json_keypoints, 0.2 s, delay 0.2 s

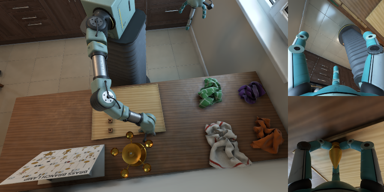R 427 -523 13, 0 0 -100, -91 40 0, 22, tips 0 -20 132, 17 9 132, -16 9 132. L 471 112 426, 0 0 -100, 0 -100 0, 142, tips 0 82 147, 71 -41 147, -71 -41 147. Base. Camera 481 -685 1010, -15 36 -92, 94 34 -2
{"right": {"points": [426.9, -522.4, 133.3, 446.1, -531.1, 13.3, 407.7, -514.1, 13.3], "thumb": [0.0, -20.1, 132.0], "index": [16.5, 9.0, 132.1], "middle": [-15.9, 8.6, 132.0]}, "left": {"points": [471.2, 111.9, 546.1, 471.1, 31.1, 426.0, 470.9, 193.2, 426.3], "thumb": [0.0, 82.0, 146.6], "index": [71.1, -41.0, 146.5], "middle": [-71.1, -41.0, 146.5]}, "base": [0.0, 0.0, 0.000]}

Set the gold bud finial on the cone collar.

{"right": {"points": [426.9, -522.4, 182.7, 439.5, -528.2, 62.7, 414.5, -517.2, 62.7], "thumb": [0.0, -15.5, 129.5], "index": [9.1, 5.2, 127.6], "middle": [-9.2, 5.0, 128.2]}, "left": {"points": [471.0, 112.3, 546.1, 470.9, 31.5, 425.9, 470.8, 193.6, 426.3]}, "base": [-0.1, -0.1, 0.000]}
